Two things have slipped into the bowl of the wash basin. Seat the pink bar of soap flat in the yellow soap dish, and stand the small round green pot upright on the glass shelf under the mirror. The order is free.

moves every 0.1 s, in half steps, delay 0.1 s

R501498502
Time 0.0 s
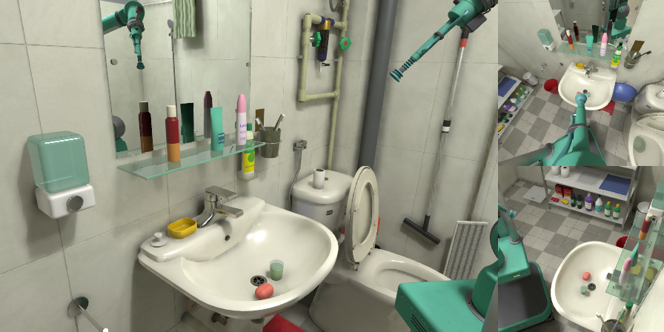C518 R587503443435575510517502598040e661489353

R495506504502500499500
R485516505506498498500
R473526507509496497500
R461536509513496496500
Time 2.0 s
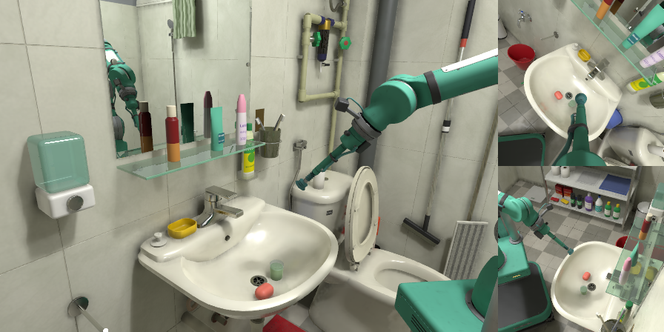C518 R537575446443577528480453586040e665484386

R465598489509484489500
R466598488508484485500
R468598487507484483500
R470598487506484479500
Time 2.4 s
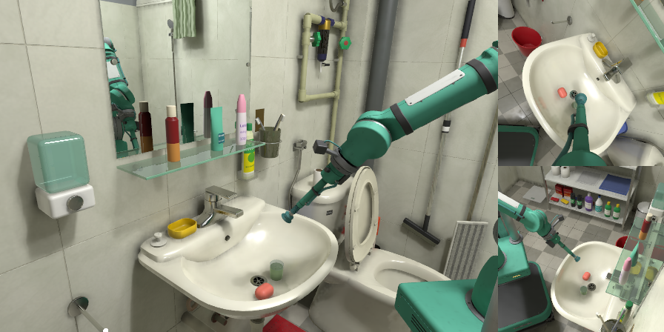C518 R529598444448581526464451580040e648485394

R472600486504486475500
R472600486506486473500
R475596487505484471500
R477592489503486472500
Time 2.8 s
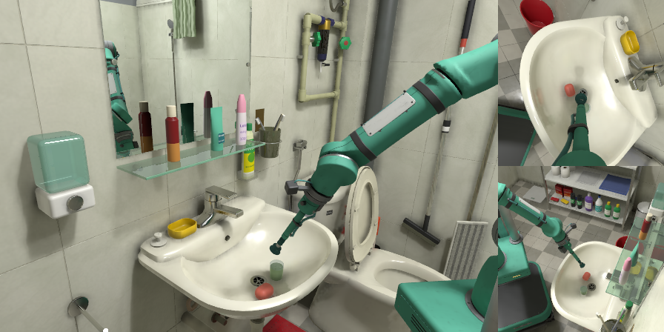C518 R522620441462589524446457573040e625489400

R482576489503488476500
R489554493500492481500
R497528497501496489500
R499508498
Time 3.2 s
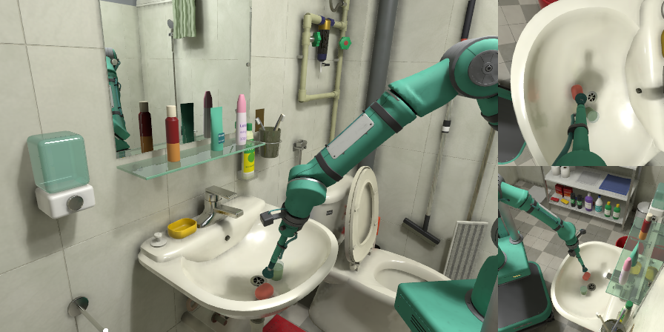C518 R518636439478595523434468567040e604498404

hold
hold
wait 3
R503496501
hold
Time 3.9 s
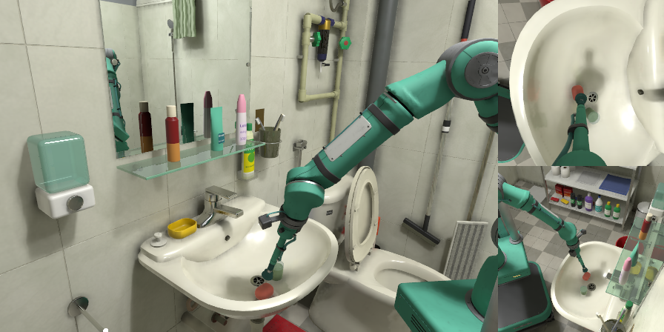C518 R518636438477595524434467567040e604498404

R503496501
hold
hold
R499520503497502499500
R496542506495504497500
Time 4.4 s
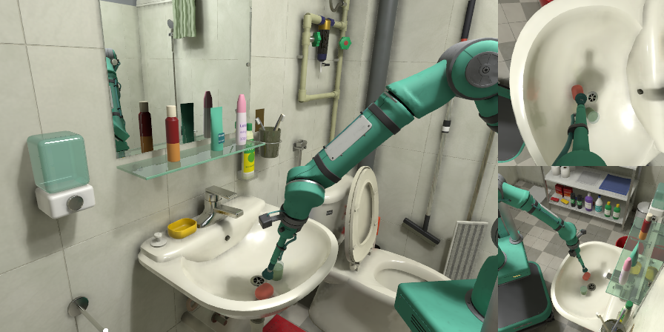C518 R518637439478595523434468568040e603499405

R494546506497502497500
R494536506497502499460
R494528506
R494522508500500500500
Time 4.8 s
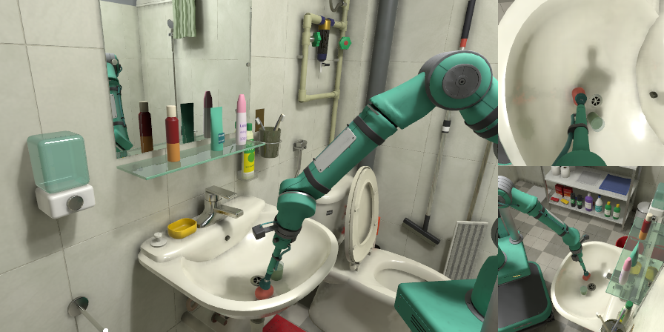C518 R517646440480596521435471570040e598503407

hold
R503504501
hold
hold
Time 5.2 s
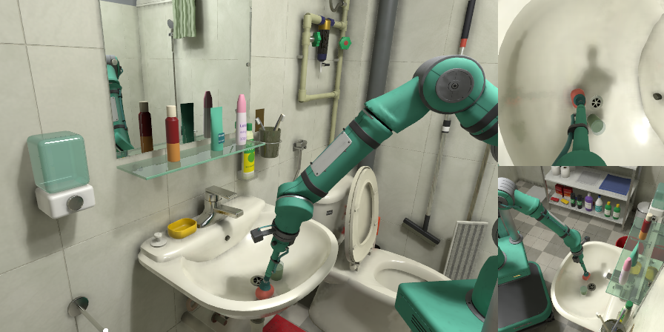C518 R516648441480596521434471570000e595505408

R497480503503500503500
R491456503504498505500
R478430503508496510500
R466418505511496513500
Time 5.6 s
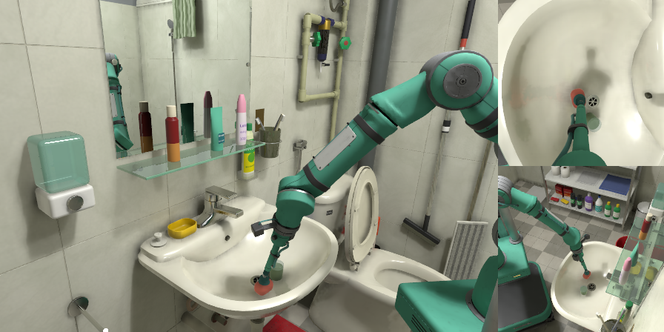C518 R515642441478595522434468569000e598503407

R451418506513496515500
R437422508516496516500
R432424510516494518500
R429424509516494518500
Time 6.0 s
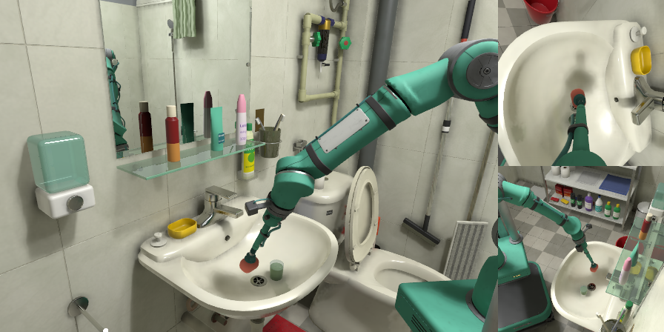C518 R503624442467589531436455563000e604498403

R428426511516494516500
R429428515513494515500
R430434517513494513500
R433442520512494511500
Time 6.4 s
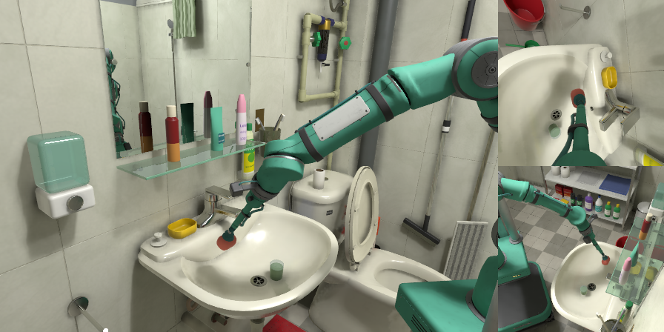C518 R488608445456582538439442554000e604498401

R445460518509496509500
R461472515
R480486509503498503500
R495494504501498504500
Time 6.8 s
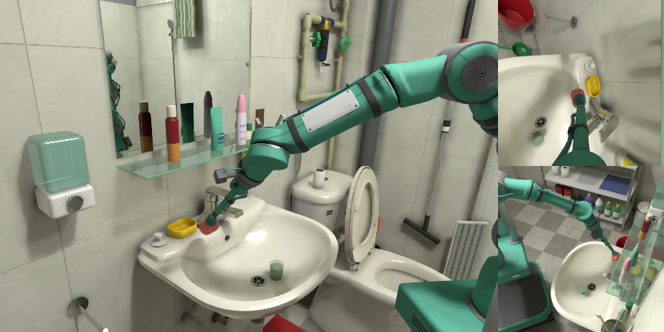C518 R477600448452578541440437550000e600500402

Re498490501
hold
R499502503
R496500506
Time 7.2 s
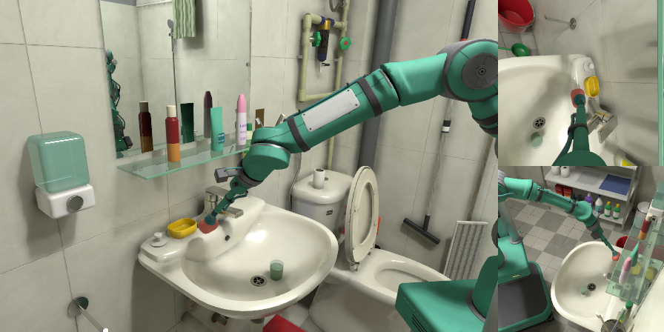C518 R477600448451577540441436549000e600499402

R480498517
R460496532
R439496550500502500500
R426498563498504501500
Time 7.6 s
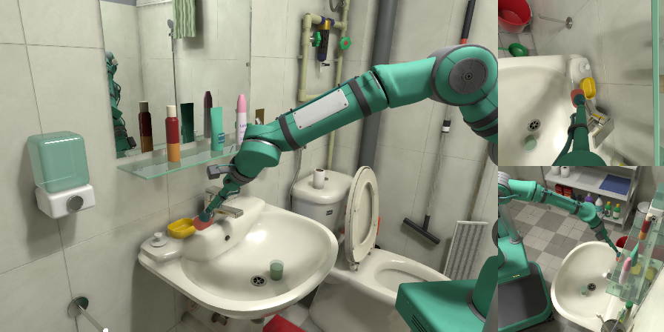C518 R471599452451577540441437550000e596501404

R430510561496502499500
R443522551494500496500
R464534531494500494500
R483540512494500494500
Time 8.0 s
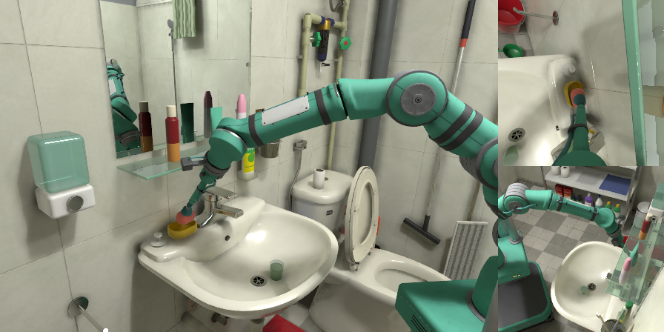C518 R457604464456582537438443554000e579514412

R496534506497500497500
R499528504499500496530
R501516502
hold
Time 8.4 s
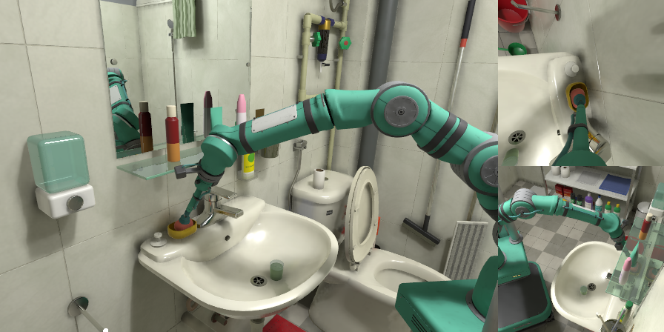C518 R456609465459584535436446555000e577517414

R500504500501500502500
hold
hold
R504502499
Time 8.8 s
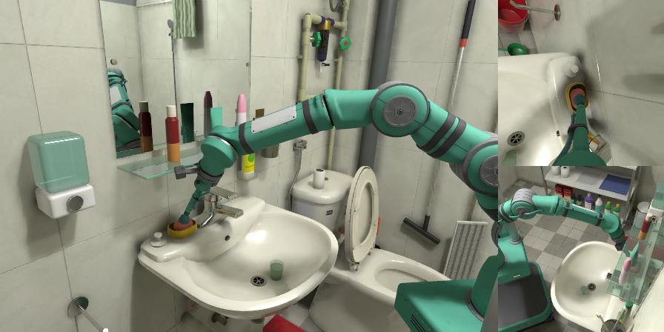C518 R456610465458584535437446555040e577517413

hold
hold
R499502503501500502500
R494502506504500505500
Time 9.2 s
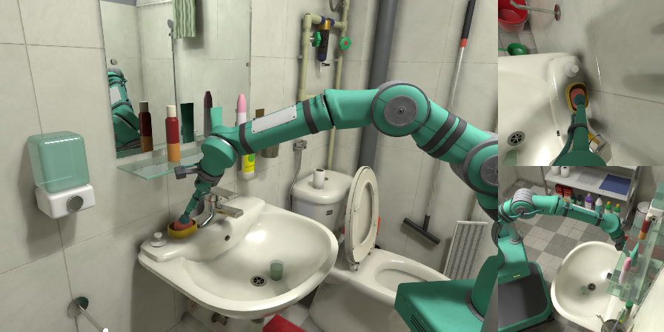C518 R456610465458584535437445555040e577517413

R491502509504500505500
R494500506504500505500
R507484496506500506500
R524466484507500508500
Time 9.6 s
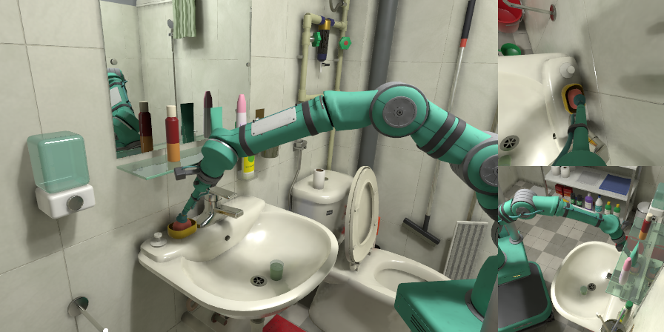C518 R454609467455581537439441553040e577518414

R545464470505502509500
R563470460503506508500
R577492458497508505500
R588514460492508503500
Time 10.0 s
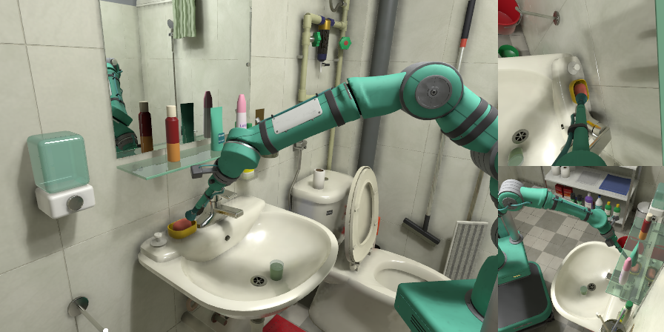C518 R465603459451577541444436553040e587508408

R595530468489508497500
R596534477485508494500
R597540489484508490500
R597542499482508489500
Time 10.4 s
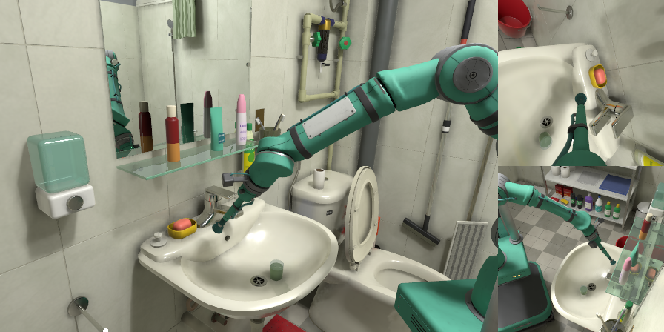C518 R485610453454581537447442562040e600500405

R594544511481508487500
R590546518480508485500
R589546521480508485500
R592548522480506485500
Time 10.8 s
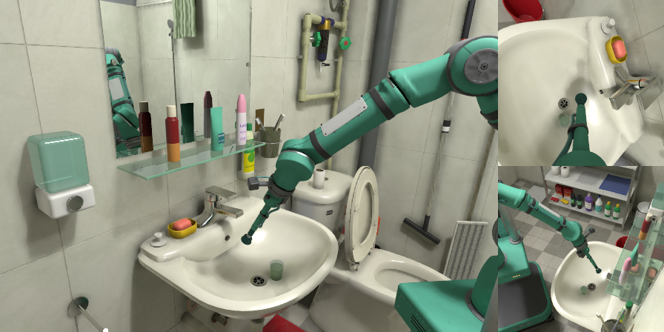C518 R506620456464589527446456572040e607497408

R590546523480506485500
R583544523482508485500
R567534518485506486500
R548524511491504491500
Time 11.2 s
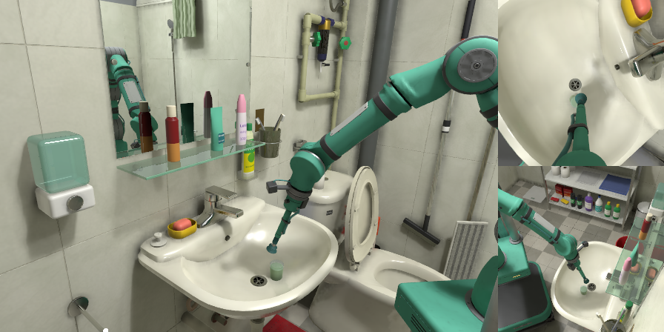C518 R524631460474595516447472580040e610496413

R527512506496502495500
hold
R503498501
hold
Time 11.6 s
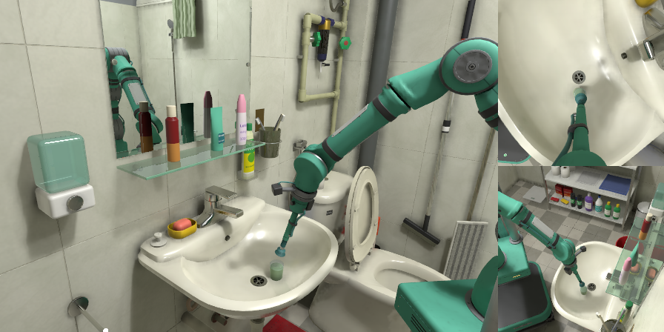C518 R529633461477597513447477581040e610497415

Re492494507
R499514503499500498500
R495536504496500495500
R493542504
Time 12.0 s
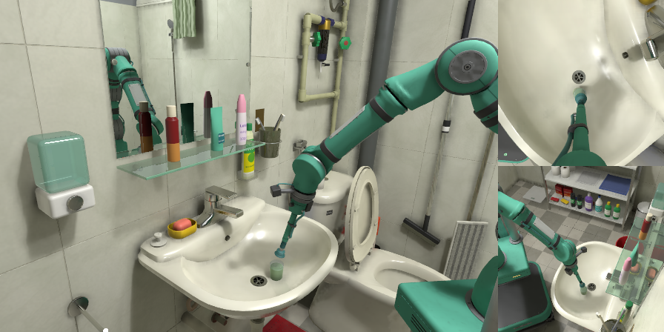C518 R529636462479597512446478581040e609497416

R494536506499500498460
R493528504
R493522504500500500500
R497512503
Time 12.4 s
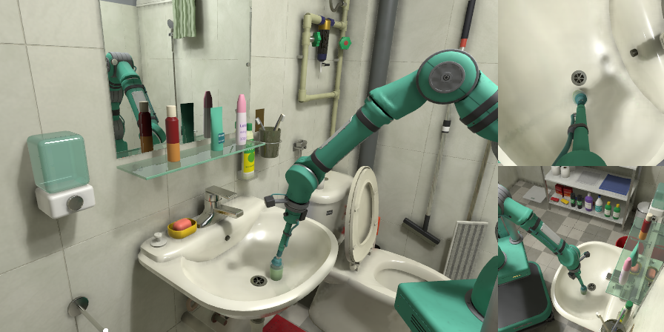C518 R527644463481597511446480582040e603502420

hold
hold
hold
R500492500e498488501
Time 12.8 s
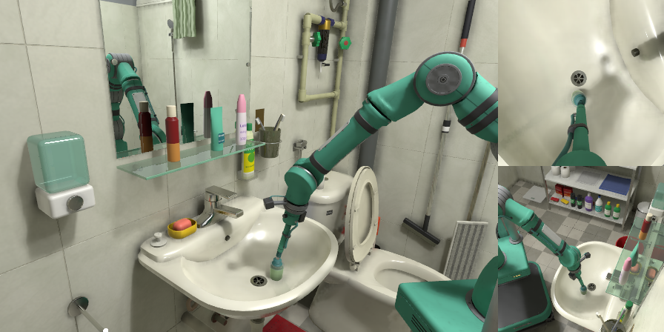C518 R527644463481597511446480582000e601503421

R500478500e498474501
R499464503e500464500
R501456502e500456500
R501446502e504448499
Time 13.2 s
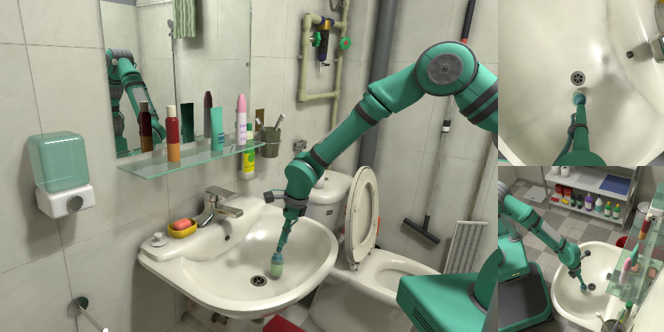C518 R527639463481597511446480582000e601498421

R500442500e506448498
R498446501e504452499
R501456502e500456500
R501456502e500456500
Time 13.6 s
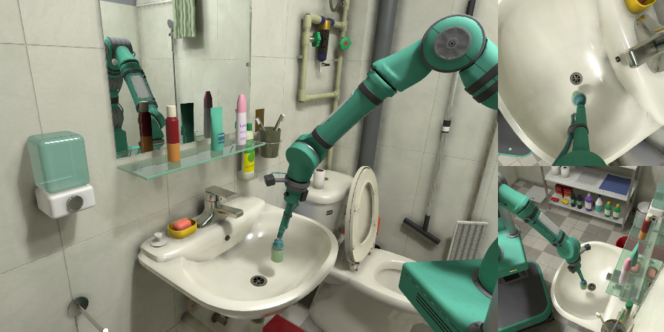C518 R526627463481597511446480582000e602487420

R501456502e500456500
R500454500e502456499
R500458500e500458500
R501458502e500458500
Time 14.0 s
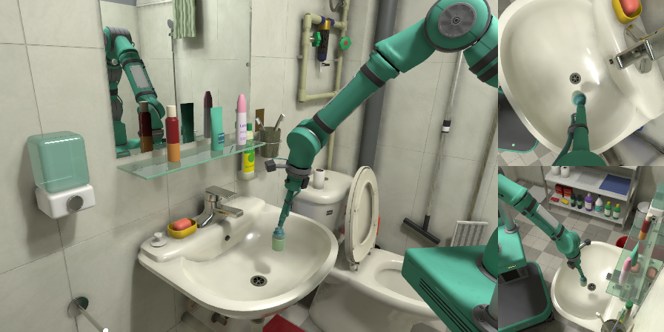C518 R527617463481597511446480582000e602477420

R501456502e500456500
R501454502e502456499
R498458501e500460500
R498466501e498464501
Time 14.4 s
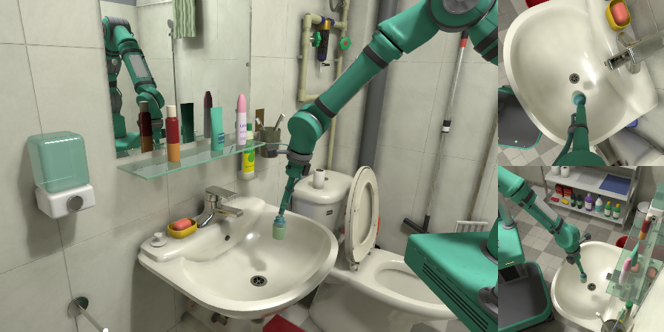C518 R527606463481598511446480582000e602465420

R501476502e495468504
R501488502
hold
R500498500501500502500
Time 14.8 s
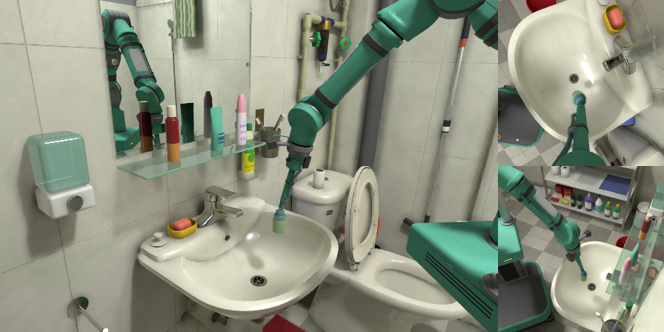C518 R527604463481598511446480582000e601461421

hold
hold
R491478497504500507500
R480454492509500516500
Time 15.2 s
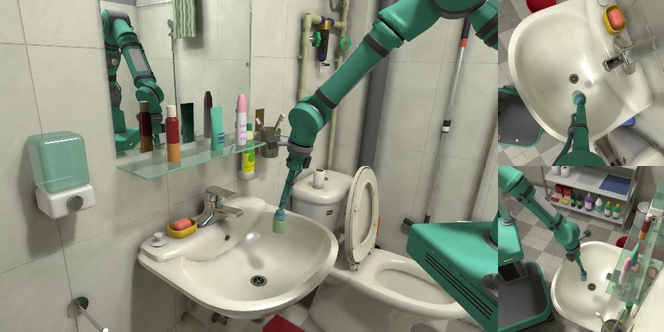C518 R526602463479597512446478581000e602460420

R472430484512500523500
R463416478516500528500
R459406478516500528500
R455404479513500527500
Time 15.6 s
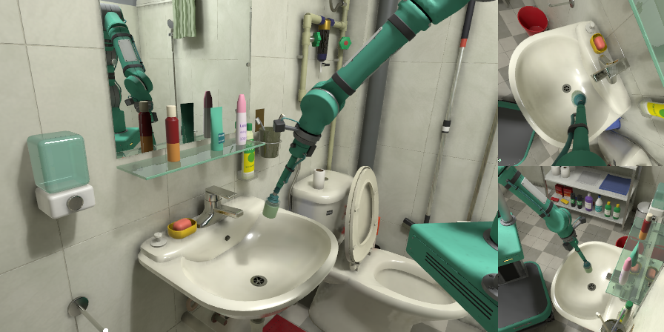C518 R518584458461589523452459578000e613453410

R453406484512500523500
R451408487511500522500
R446408490510500518500
R444408496506500513500
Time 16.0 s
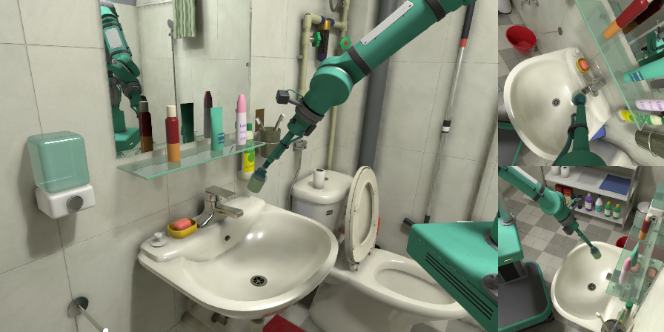C518 R509566455449581529459447574000e621450405

R441410499503500508500
R436414504501500502500
R434434516498500494500
R432454525494500489500
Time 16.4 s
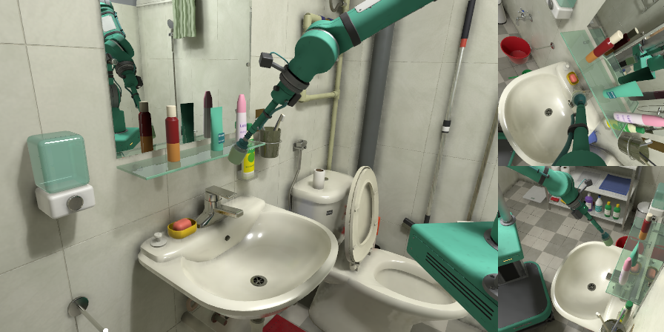C518 R496547455446579531461445574000e621448403

R436472530491500486500
R443484532491498484500
R449494532491498486500
R455498530492500488500
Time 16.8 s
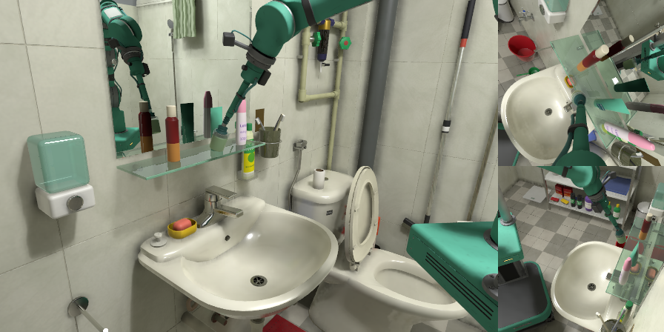C518 R483541461457587524454455577000e606453409

R468498523494500489500
R478500516497500492500
R488500508
hold
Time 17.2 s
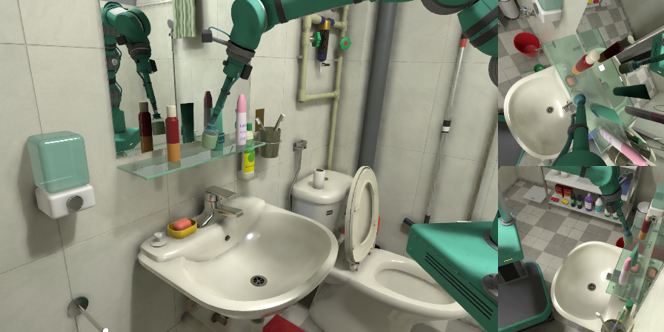C518 R477541465464591521451463579000e594460415

hold
hold
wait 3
R497502503
hold
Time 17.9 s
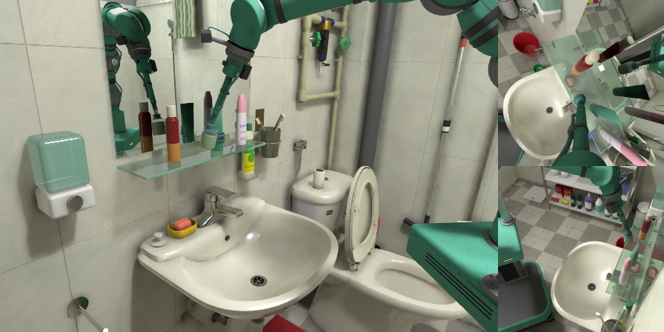C518 R477541465463591521451462579000e594460415

hold
hold
R492504507497500497500
R487508513496500493500
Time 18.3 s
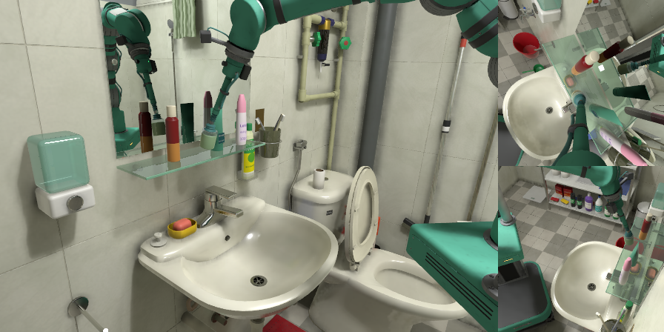C518 R476541465464591521451462579000e593461415

R480512517494500489500
R478510518494500487500
R477514518493500485500
R478514518492502488500
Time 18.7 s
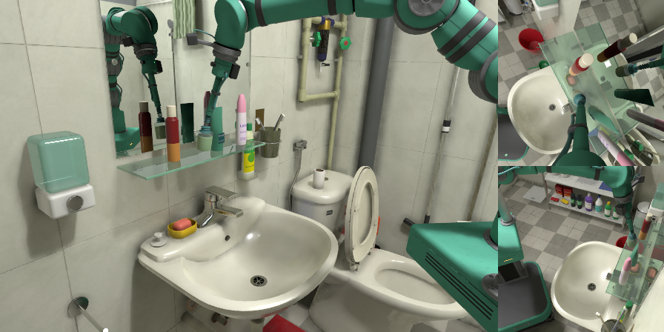C518 R472544469474595515447473580000e580473421

R484516514492502490500
R489516510495500491500
R492518507498498494500
R495518504499500496530
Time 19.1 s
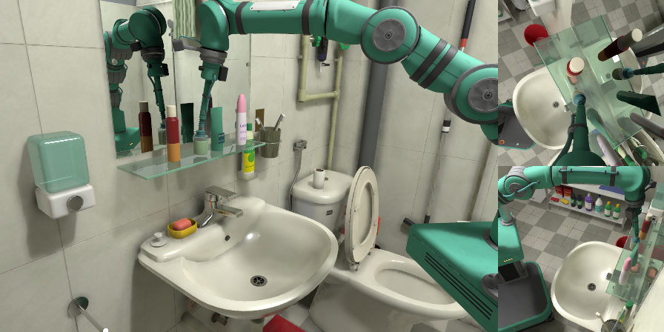C518 R469547470481598511446480582000e572484425

R499510503
hold
R499504503500500500500
R503502501
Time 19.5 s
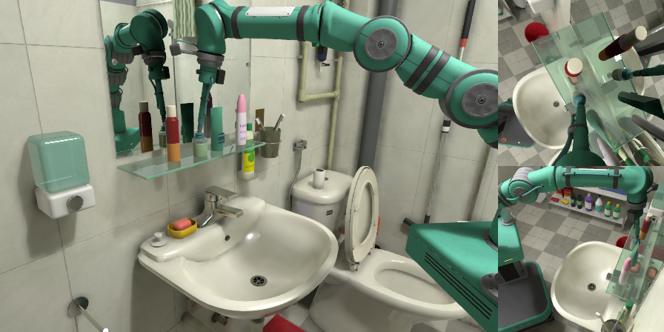C518 R468549471483598510446482582040e570487426

hold
hold
hold
R506482498501500504500
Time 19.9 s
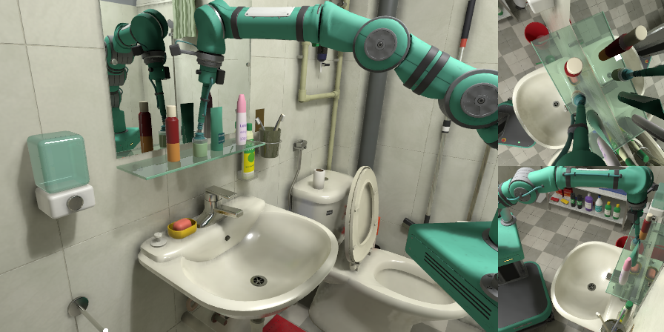C518 R469549471483598510446482582040e570488426

R511462494502500506500
R518458490505500509500
R520470485506500511500
R525476479506500511500
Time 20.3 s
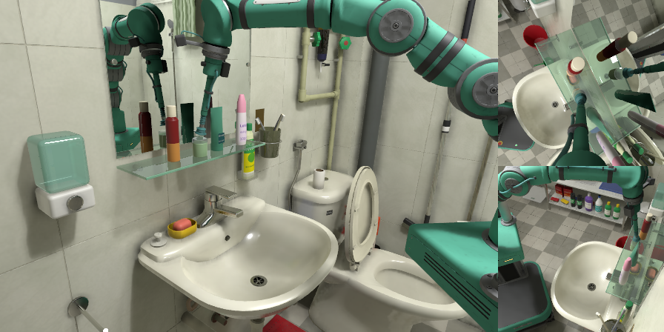C518 R471543469477596513447476581040e578475422

R527482480506500511500
R528486478506500513500
R530488475509500514500
R533486472509500516500
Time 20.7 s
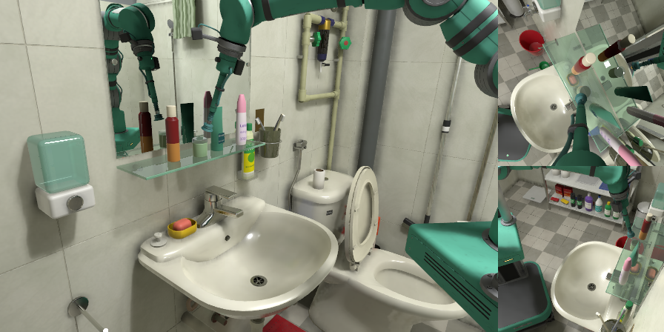C518 R476540465469593518449468580040e588465417

R537486471509500516500
R541484470509500516500
R541486470510500518500
R535486473509500516500
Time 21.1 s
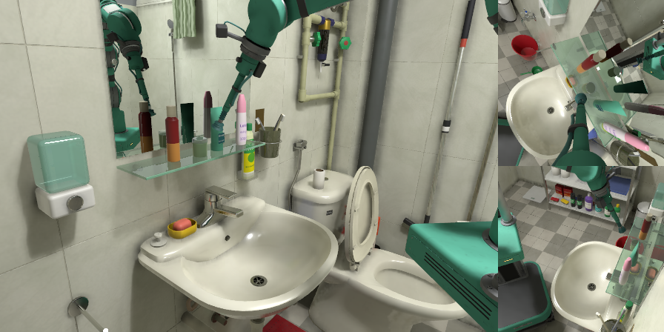C518 R484537458457587525454456577040e604453409

R527490480506500511500
R517494488503500508500
R509496495
hold
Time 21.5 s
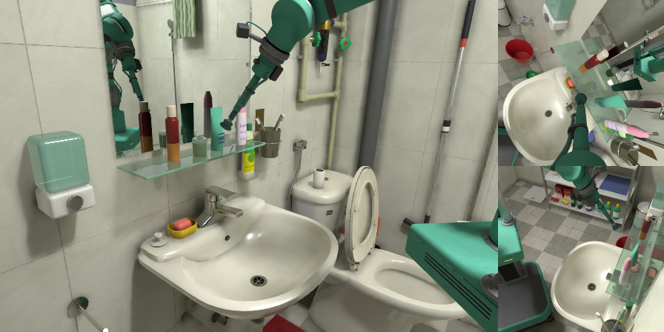C518 R489536454450582528459449575040e616448404

hold
hold
hold
hold
R506496498
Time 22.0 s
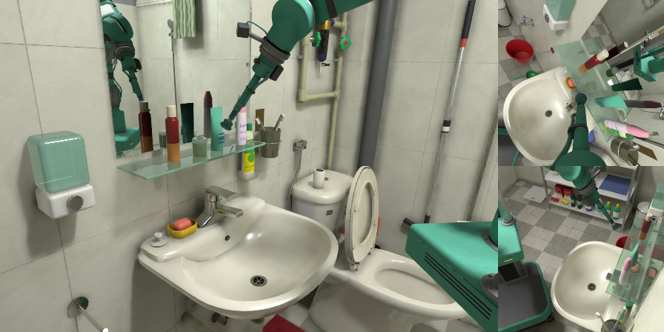C518 R489536454450582528458449575040e616448404

hold
R504496499
hold
hold
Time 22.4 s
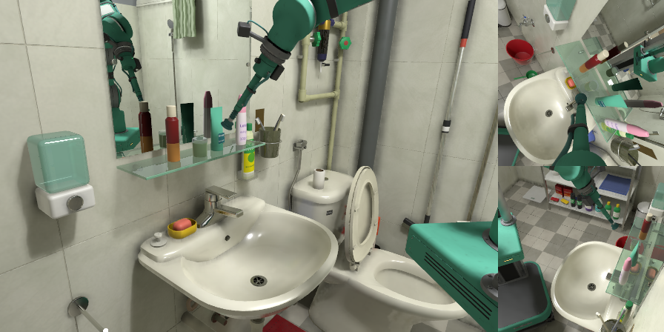C518 R489536454450582528458449575040e616448404

hold
hold
hold
hold
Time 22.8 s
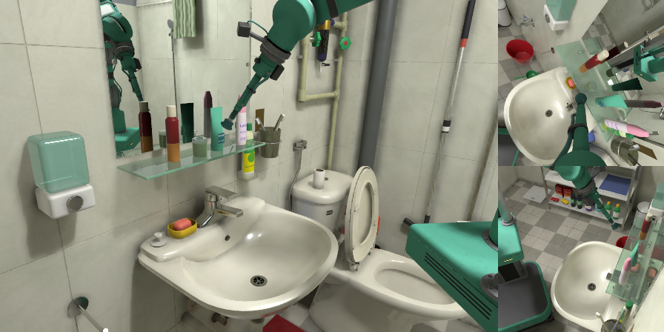C518 R489536454450582528458449575040e616448404

hold
hold
hold
hold
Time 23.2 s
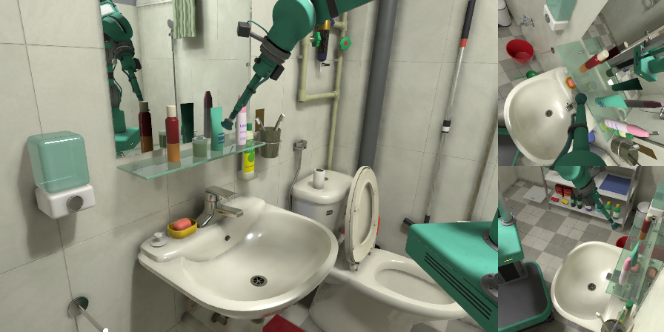C518 R489536454450582528458449575040e616448404

done
